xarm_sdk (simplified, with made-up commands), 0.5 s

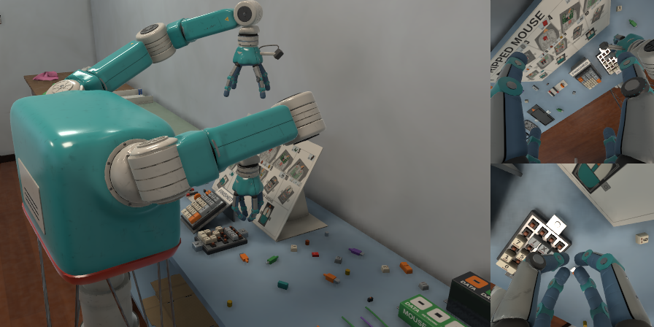R 412 -22 89, 1 -1 -100, -12 -99 1, 13, tips 0 -14 123, 13 0 123, 0 12 123, -13 0 123. L 513 128 406, 0 0 -100, 0 -100 0, 126, tips 0 73 123, 73 0 123, 0 -73 123, -73 0 123. Base. Camera -262 -961 702, 54 76 -37, 82 -57 1
right.set_servo_cartesian([412.0, -22.1, 89.2, 179.7, -0.4, -7.2])
right.set_gripper_position(89)
right.move_thumb(0.0, -14.2, 123.0)
right.move_index(13.0, 0.0, 122.9)
right.move_middle(0.0, 12.4, 122.9)
right.move_ring(-13.3, 0.0, 122.8)
left.set_servo_cartesian([513.4, 127.5, 405.6, 179.9, 0.1, 0.0])
left.set_gripper_position(850)
left.move_thumb(0.0, 72.7, 123.1)
left.move_index(72.8, 0.0, 123.1)
left.move_middle(0.0, -72.8, 123.1)
left.move_ring(-72.8, 0.0, 123.1)
base.move(0.0, 0.0, 0.0)

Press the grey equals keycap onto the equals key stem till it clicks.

right.set_servo_cartesian([472.1, -116.0, 119.9, 179.8, -0.3, -13.5])
right.set_gripper_position(210)
right.move_thumb(0.0, -22.4, 122.9)
right.move_index(23.3, 0.0, 123.1)
right.move_middle(0.0, 22.2, 122.9)
right.move_ring(-23.1, 0.0, 122.9)
left.set_servo_cartesian([513.4, 127.4, 405.6, 180.0, 0.1, 0.0])
base.move(0.2, 0.0, 0.0)
